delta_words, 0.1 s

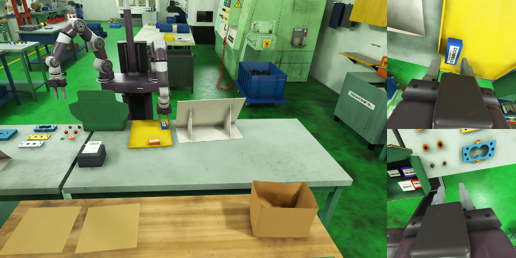R -846 633 1521, 0 100 -6, -100 0 -7, 36. L -185 784 1513, -5 98 21, -98 0 -22, 49. Base. Camera 1695, 1 49 87, 100 -2 0

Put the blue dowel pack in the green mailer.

R right 0 L left 1 down 25 away 2 tipaway 0 B500500500
